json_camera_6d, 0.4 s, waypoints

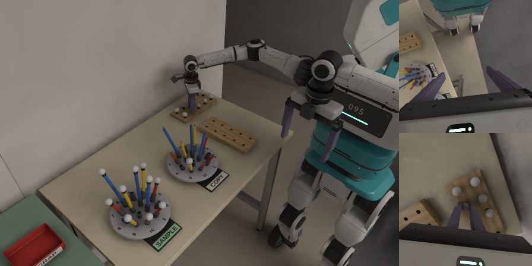R -39 -120 1603, 1 76 65, -24 -64 74, 23. L 307 35 928, 0 76 65, 66 49 -57, 128. Base. Camera 988, 0 -76 -65
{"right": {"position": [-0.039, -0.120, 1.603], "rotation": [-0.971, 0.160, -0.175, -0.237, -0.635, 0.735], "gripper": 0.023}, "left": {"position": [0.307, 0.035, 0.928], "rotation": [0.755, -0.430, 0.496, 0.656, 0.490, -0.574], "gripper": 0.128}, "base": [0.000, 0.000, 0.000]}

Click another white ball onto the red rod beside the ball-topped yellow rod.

{"right": {"position": [-0.048, -0.151, 1.539], "rotation": [-0.972, 0.155, -0.178, -0.236, -0.651, 0.722], "gripper": 0.000}, "left": {"position": [0.307, 0.035, 0.928], "rotation": [0.755, -0.430, 0.496, 0.656, 0.490, -0.574], "gripper": 0.128}, "base": [0.000, 0.000, 0.000]}
